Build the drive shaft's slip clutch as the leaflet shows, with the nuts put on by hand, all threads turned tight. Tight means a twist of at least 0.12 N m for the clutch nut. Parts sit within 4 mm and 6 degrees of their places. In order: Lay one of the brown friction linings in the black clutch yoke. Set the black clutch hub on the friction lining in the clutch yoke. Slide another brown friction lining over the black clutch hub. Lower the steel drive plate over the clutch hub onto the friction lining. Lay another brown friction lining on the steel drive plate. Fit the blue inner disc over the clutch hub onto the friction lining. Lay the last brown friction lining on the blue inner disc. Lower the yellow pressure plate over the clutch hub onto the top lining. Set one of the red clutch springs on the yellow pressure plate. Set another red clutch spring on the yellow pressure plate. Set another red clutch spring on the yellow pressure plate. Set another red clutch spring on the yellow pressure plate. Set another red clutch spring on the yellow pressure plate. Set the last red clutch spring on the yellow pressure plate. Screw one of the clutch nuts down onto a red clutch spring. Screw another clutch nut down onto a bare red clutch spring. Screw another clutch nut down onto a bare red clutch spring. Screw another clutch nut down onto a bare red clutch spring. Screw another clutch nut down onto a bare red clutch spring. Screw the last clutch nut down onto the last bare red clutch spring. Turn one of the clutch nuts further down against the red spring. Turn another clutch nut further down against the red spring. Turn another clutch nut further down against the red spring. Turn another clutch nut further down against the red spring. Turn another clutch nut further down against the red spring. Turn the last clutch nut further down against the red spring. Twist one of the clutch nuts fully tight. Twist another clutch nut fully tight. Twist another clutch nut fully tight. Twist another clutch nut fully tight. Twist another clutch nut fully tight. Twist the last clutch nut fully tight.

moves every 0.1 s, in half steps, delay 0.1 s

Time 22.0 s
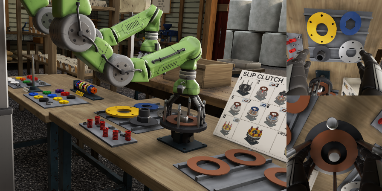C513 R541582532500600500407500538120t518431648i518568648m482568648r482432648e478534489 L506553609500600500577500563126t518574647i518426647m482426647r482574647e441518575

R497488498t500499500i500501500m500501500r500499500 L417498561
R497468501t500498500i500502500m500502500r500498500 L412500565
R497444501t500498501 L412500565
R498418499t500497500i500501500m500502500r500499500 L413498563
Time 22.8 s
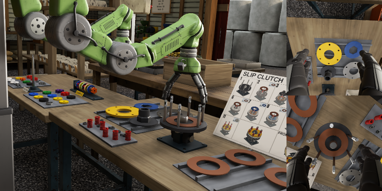C513 R539559534500600500409500540126t518427647i518573647m482573647r482427647e480522492 L472553634500600500578500563126t518574647i518426647m482426647r482574647e422518583

R441488575499524502500r500499500 L490498506
R435502582500526500500i500501500
R436504583500526500500m500501500
R436508581502524501500
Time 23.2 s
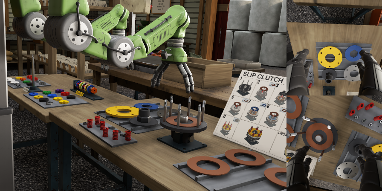C513 R526556551500600499417501556126t518426647i518574647m482573646r482426647e476521499 L470553636500600500578500563126t518574647i518426647m482426647r482574647e421518583

R437514579503524499500
R440532574503524499500
R444548567502522501500
R450564559502520501500 Le492458491
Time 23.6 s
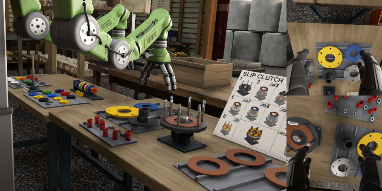C513 R513562568501600499429501570126t518426647i518574647m482574647r482426647e473528508 L470553636500600500578500563126t518574647i518426647m482426647r482574647e421518583

R459572552502516501500
R470566536503512499500
R482554520503508499500
R493530508
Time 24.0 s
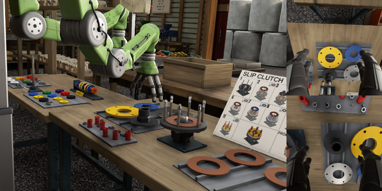C513 R505576578500600499437501578126t518426647i518574647m482574647r482426647e471533511 L470553637500600500578500563126t518574647i518426647m482426647r482574647e420513581

R498510499
hold
hold
hold
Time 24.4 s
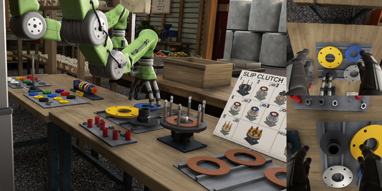C513 R504579579500600500438500578126t518426647i518574647m482574647r482426647e471534511 L470553636500600500578500563126t518574647i518426647m482426647r482574647e420513581

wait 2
R500498496
R501498494 L500498496
hold
L500498496
